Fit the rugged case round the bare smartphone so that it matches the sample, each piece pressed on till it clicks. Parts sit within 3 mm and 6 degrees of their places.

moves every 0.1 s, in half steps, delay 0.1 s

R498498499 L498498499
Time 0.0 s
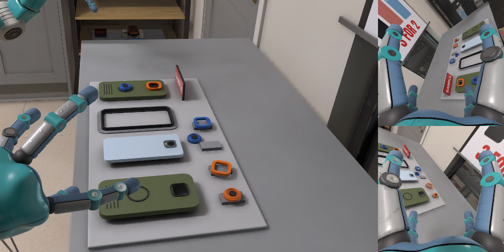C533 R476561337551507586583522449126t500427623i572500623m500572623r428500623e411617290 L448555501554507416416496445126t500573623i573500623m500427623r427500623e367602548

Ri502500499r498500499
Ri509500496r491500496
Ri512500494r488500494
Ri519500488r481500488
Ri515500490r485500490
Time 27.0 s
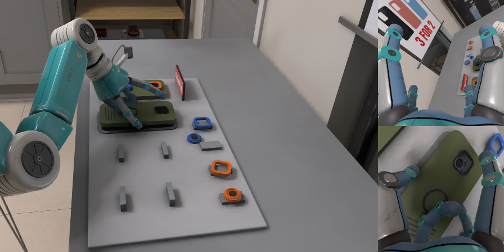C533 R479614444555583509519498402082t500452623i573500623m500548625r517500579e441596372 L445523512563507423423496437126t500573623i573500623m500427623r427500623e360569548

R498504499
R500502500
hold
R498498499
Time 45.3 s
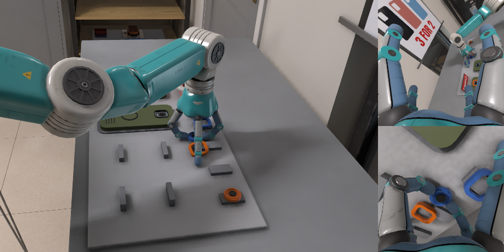C533 R513619428500600499600500507026t500480611i589500615m500520611r412500615e465565374 L445523512563506423423496437126t500573623i573500623m500427623r427500623e360569548

R481454506500506500500
R450466520500518500500i494500503r503500502
R424482530499528502500e489526495
R408492536499536502500
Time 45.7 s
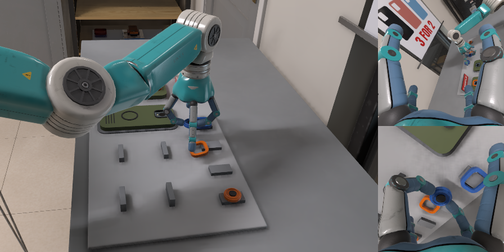C533 R509611430500600499600500501026t500480611i583500619m500520611r416500618e466565372 L445523512563507423423496437126t500573623i573500623m500427623r427500623e360569548

R401498539498538499500i496500502
R401498539500538500500e483526508
R410498536500536500500e496504507
R423500532499532502500e501494506
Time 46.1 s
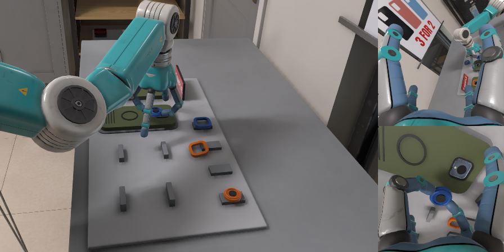C533 R488610438500600499597500474026t500480611i578500621m500520611r418500619e462572373 L445523512563506422423496437126t500573623i573500623m500427623r427500623e360569548

R440504524499524502500e500496507
R464510514500514500500e499500502
R482510505502506501500e498502499
Re499502497
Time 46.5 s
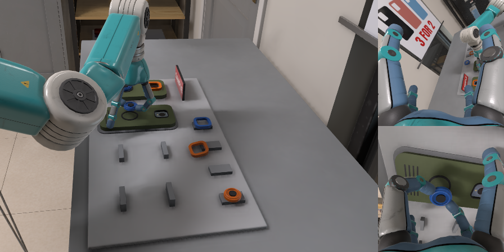C533 R476612444500600498590500457026t500480611i577500622m500520611r418500619e462571375 L445523512563506423423496437126t500573623i573500623m500427623r427500623e360570548

R498500499
hold
hold
R500508500
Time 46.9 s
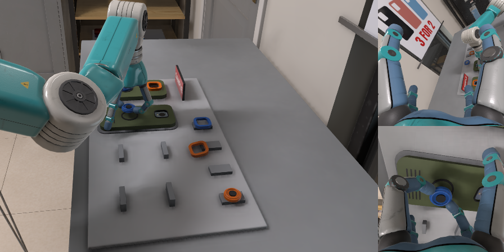C533 R475613444499600499590500457026t500480611i577500622m500520611r418500619e462572374 L445523512563506423423496437126t500573623i573500623m500427623r427500623e360569548

R503520499501502498500
R500518500
R498510499
R498504499
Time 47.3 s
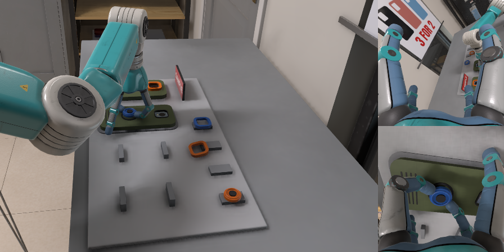C533 R476616444500600499590500456026t500480611i577500622m500520611r418500619e461573374 L445523512563507423423496437126t500573623i573500623m500427623r427500623e360569548

hold
hold
Rt500504498i499500500m500494497r499500499
Rt500501499m500498499r499500500
Rt500499500i501500500m500501500
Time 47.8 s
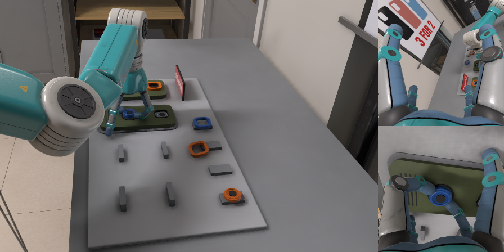C533 R476617444500600499590500456026t500480610i576500622m500519610r418500619e461573374 L445523512563506423423496437126t500573623i573500623m500427623r427500623e360569548

Rt500498500i501500500m500502500
Rt500497500m500503500r501500501
Rt500495500m500504500
Rm500504501
Rt500496501m500504501
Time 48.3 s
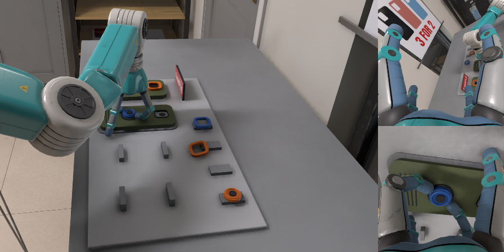C533 R476617444500600499590500456033t500476610i577500622m500522610r418500619e461573374 L445523512563506423423496437126t500573623i573500623m500427623r427500623e360569548

Rt500499500m500504501
Rm500504501
R498496499t500501500m500504502
R498486499i509500495m500501501r493500495
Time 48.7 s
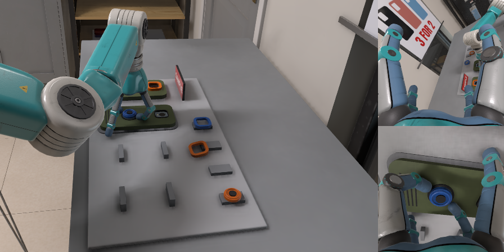C533 R476617444500600499590500456038t500474610i577500622m500526610r418500620e461573374 L445523512563507423423496437126t500573623i573500623m500427623r427500623e360569548

R499478497i511500494
R499482497i511500493r494500496
R500490500i509500494r490500492
Ri508500494r491500493
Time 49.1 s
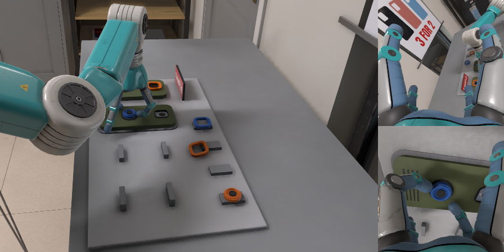C533 R476614443500600499590500456038t500474610i587500616m500526611r414500617e461573374 L445523512563506423423496437126t500573623i573500623m500427623r427500623e360569548

Ri507500494r494500495
Rt500504501i505500496m500496500r493500494
Rt500512501m500488500
Rm500488500
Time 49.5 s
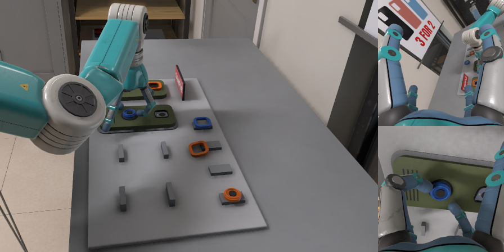C533 R476614444500600499590500456035t500476611i594500611m500524611r408500612e461572374 L445523512563506423423496437126t500573623i573500623m500427623r427500623e360569548

Rt500502498m500495497r497500498
Rt500509492i499500501m500484488r501500500
Rt500500499i501500499m500497499r499500499
Rt500509495i499500500m500486492r502500501
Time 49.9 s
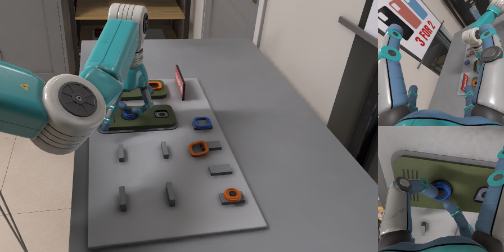C533 R476614444500600499590500456010t500487607i595500610m500510606r406500610e461572374 L445523512563506423423496437126t500573623i573500623m500427623r427500623e360569548

Rt500498504i502500498m500504506r498500498
Rt500503499i501500499m500496499r500500501
Rt500497504m500507506r498500498
R498498499i503500497
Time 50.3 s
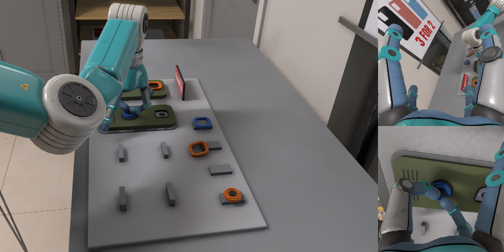C533 R476614444500600499590500456005t500489608i593500611m500507607r405500609e461572374 L445523512563506423423496437126t500573623i573500623m500427623r427500623e360569548

R498504499
R498510499
R497514501i502500498
R497518501m500501501r500500501
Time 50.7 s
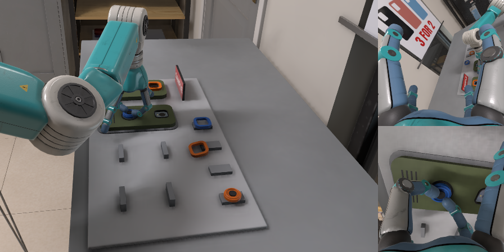C533 R476615444500600499590500456011t500488610i593500611m500512610r404500608e461573374 L445523512563506423423496437126t500573623i573500623m500427623r427500623e360569548

R497524501i502500498
R498528499t500498502i504500497m500501501
R498526499t500501500i503500497m500496499r502500502
Rt500505499i500500499m500490496r503500503
